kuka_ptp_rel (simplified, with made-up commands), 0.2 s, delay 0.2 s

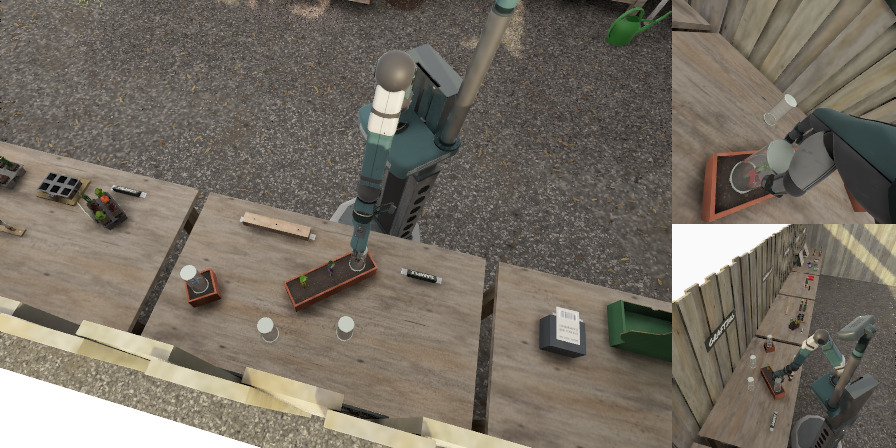R joints -45 31 133 -21 0, 367 333 185, 0 0 -100, 71 71 0, 32, tips 16 13 124, 15 76 125, 6 45 65. Torso joints 818. Base. Camera 703 731 1376, -24 -39 -89, -88 48 2

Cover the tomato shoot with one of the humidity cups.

GRIP(45.3)
SET_thumb({thumb_x 0.5, thumb_y -5.5, thumb_z 0.0})
SET_index({index_x 0.3, index_y 8.1, index_z 0.0})
SET_middle({middle_x 0.0, middle_y -1.0, middle_z 3.6})
